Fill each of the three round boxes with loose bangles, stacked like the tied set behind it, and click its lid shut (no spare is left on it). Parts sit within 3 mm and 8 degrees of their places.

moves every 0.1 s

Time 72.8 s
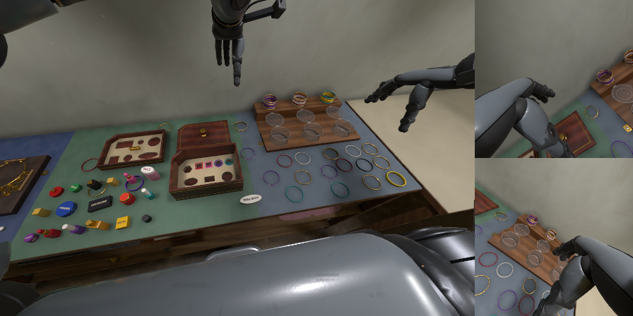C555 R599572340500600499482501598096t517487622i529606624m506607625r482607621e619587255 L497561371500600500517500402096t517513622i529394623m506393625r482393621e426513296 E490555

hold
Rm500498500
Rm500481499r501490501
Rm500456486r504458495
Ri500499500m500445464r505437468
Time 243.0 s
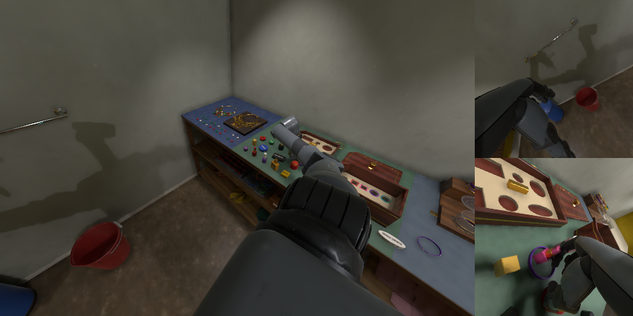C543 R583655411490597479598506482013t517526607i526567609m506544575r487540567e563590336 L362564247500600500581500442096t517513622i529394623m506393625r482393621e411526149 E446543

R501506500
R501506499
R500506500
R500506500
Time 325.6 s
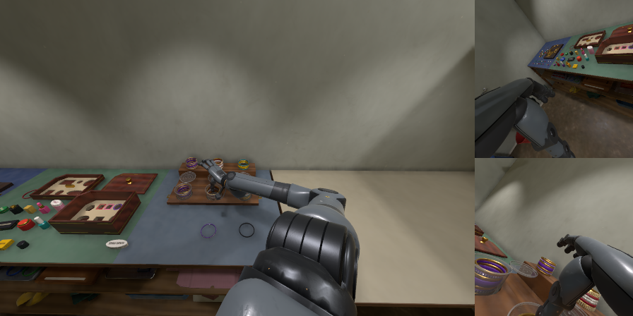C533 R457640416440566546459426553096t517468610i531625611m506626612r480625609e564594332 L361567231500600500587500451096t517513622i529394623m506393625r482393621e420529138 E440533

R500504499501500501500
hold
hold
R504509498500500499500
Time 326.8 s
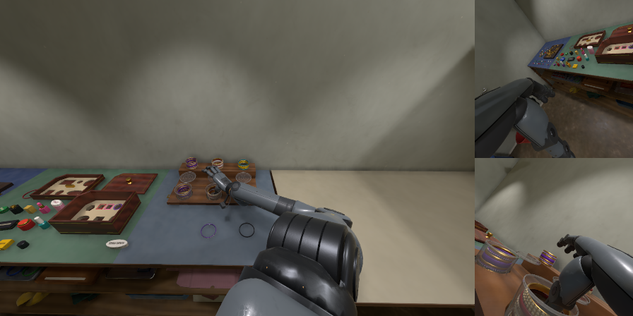C533 R462647412440565547459425551096t517468610i531625611m506626612r480625609e565604322 L361567232500600500587500451096t517513622i529394623m506393625r482393621e420529138 E440533

R492493510505500505500t499500499
R492494512506501506500e442558456
R492498510506501505500e434549460
R493502506505500504500
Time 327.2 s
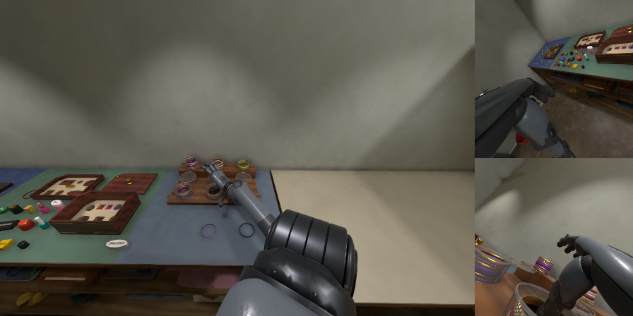C533 R458645416436556552465418545096t517469610i531625611m506626612r480625609e545625307 L361567232500600500587500451096t517513622i529394623m506393625r482393621e420529138 E440533

R494501506504500504500
R496501505502500503500
R497500503501500502500
R499499502501500502500
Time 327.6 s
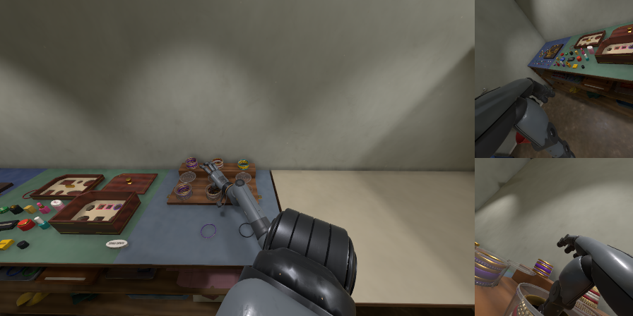C533 R456645418433552554468415542096t517469610i531625611m506626612r480625609e535628305 L361567231500600500587500451096t517513622i529394623m506393625r482393621e420529138 E440533

hold
R503500498498500497500
R507500495494500493500e550482517
R511501496493500493500t500499500e558472524
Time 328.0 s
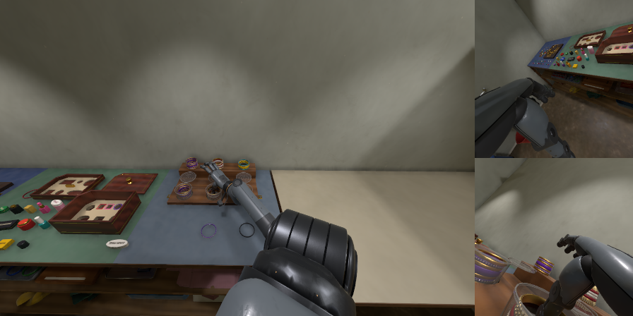C533 R459646417437558551463420546096t516469610i531625611m506626612r480625609e543625308 L361567232500600500587500451096t517513622i529394623m506393625r482393621e420529138 E440533

R514503501497500494500e537476520
R512501507500501496500e511491508
R508501508501501498500e495504498
R504501505501500499500e491507495
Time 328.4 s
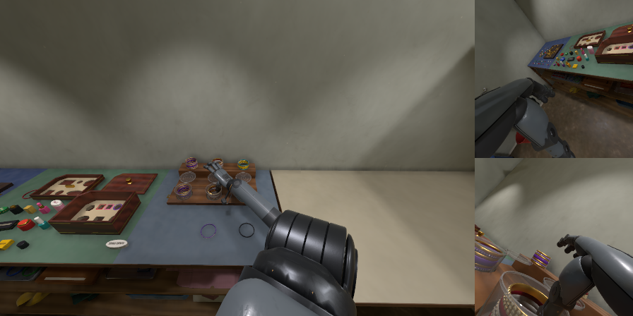C533 R463646419440562551460422547096t517468610i531625611m506626612r480625609e552620312 L361567231500600500587500451096t517513622i529394623m506393625r482393621e420529138 E440533

Re495504497
R498500497500500501500e501500499
R491499491498500503500t499501500e509494503
R486499487496499504500e514489509
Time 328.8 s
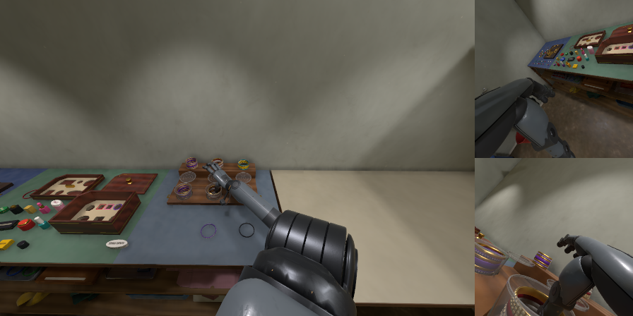C533 R461646417439561550462422549096t517468610i531625611m506626612r480625609e552620312 L361567231500600500587500451096t517513622i529394623m506393625r482393621e420529138 E440533

R485499486496499504500e514487511
R489500488497499503500e509490509
R492501492498499502500e504495504
R495502495t500499500e501499502
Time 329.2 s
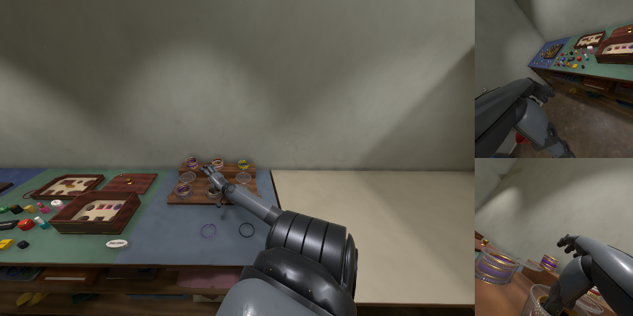C533 R456647413436561547464422552096t517469610i531625611m506626612r480625609e556616316 L361567232500600500587500451096t517513622i529394623m506393625r482393621e420529138 E440533

R496501496499500501500
R498500498e499500500
Re497503497
R502498502500500499500
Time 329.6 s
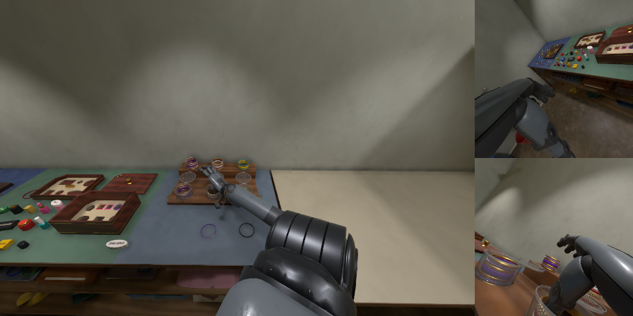C533 R456647412435561547465422552096t517468610i531625611m506626612r480625609e556616316 L361567232500600500587500451096t517513622i529394623m506393625r482393621e420529138 E440533

R506495507501500497500
R506488509500500495500
R504480507499500493500
R503472504499500494500
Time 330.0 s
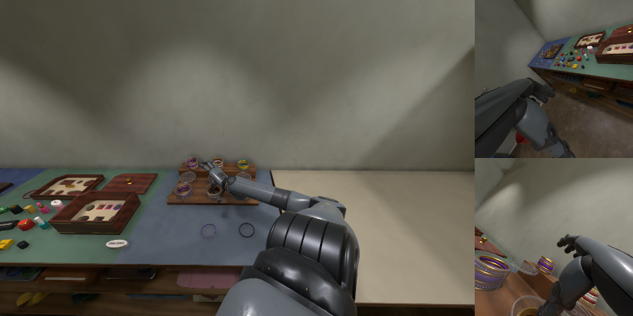C533 R458640415441565547459425552096t517468610i531625611m506626612r480625609e563599328 L361567231500600500587500451096t517513622i529394623m506393625r482393621e420529138 E440533

R503467501
R510472499497499497500
R521486500493499495500
R526497501493500495500
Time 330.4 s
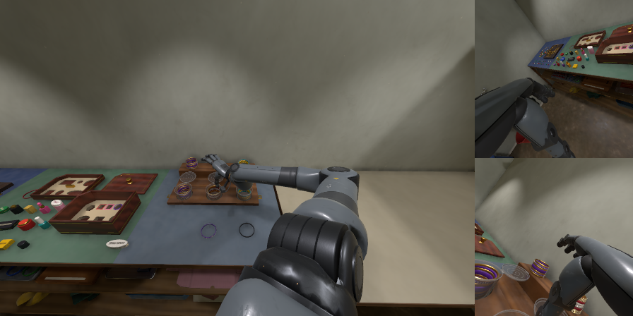C533 R465631416444571543455431557096t517468610i531625611m506626612r480625609e569578337 L361567232500600500587500451096t517513622i529394623m506393625r482393621e420529139 E440533

R523502500495500496500
R515503500497500498500
hold
R501500501
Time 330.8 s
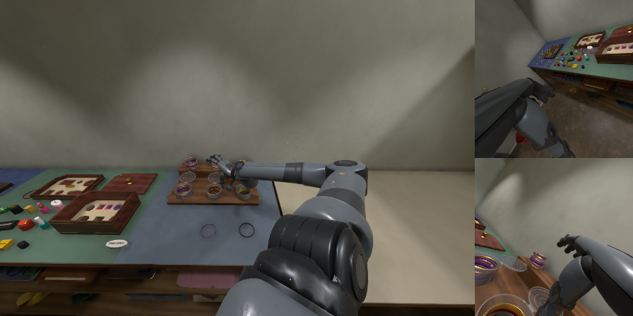C533 R470632416446574540453434559096t517468610i531625611m506626612r480625609e572572336 L361567232500600500587500451096t517513622i529394623m506393625r482393621e420529138 E440533

hold
hold
R501495500
R500487500
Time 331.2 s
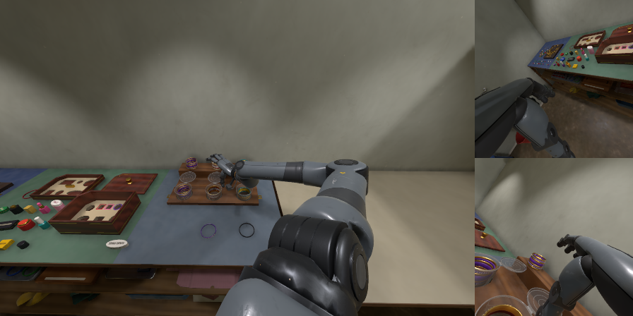C533 R471630416446574540453434559096t517468610i531625611m506626612r480625609e572571336 L361567231500600500587500451096t517513622i529394623m506393625r482393621e420529138 E440533

R500479500
R499472500
R499473499
R499478499
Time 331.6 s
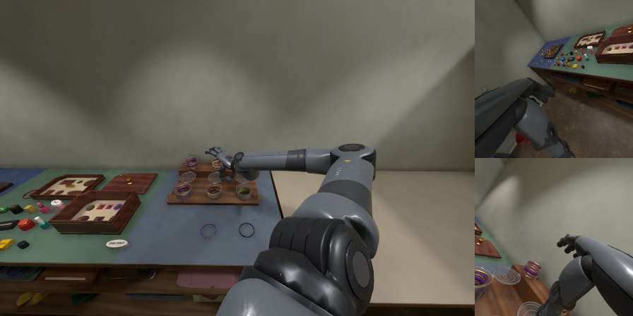C533 R471619416446574540453434559096t517468610i531625611m506626612r480625609e572560337 L361567232500600500587500451096t517513622i529394623m506393625r482393621e420529138 E440533

R499486499
R500494500
hold
hold
hold
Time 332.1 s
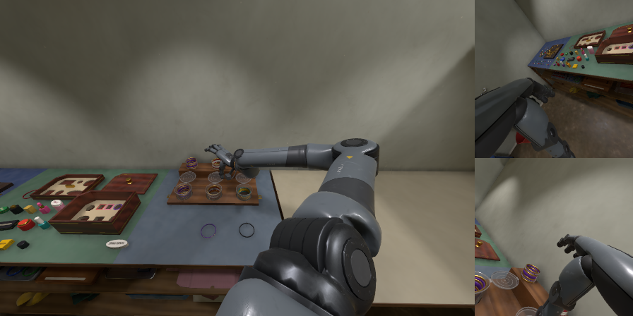C533 R471617416446574540453434559096t517468610i531625611m506626612r480625609e572556337 L361567232500600500587500451096t517513622i529394623m506393625r482393621e420529138 E440533

hold
R500498501500499500500
R500496502501499501500
R500493504502498502500
R500491505503498503500
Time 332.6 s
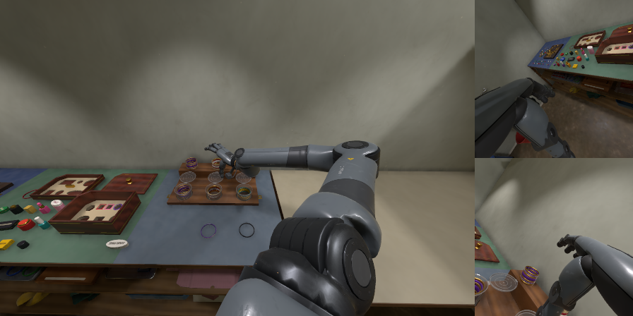C533 R471615417445573540453433557096t517468610i531625611m506626612r480625609e573558336 L361567232500600500587500451096t517513622i529394623m506393625r482393621e420529138 E440533

R500488506504497504500e504514496
R500488507504497504500
R500487508505497505500
R500488508506497505500e503528493
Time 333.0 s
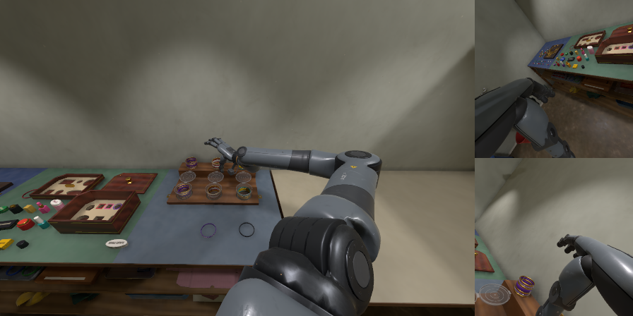C533 R470609420438567542455426551096t517468610i531625611m506626612r480625609e575566334 L361566232500600500587500451096t517513622i529394623m506393625r482393621e420529138 E440533

R501490507505497504500
R500492506505497503500
R499495506505497502500
R498498506504498502500
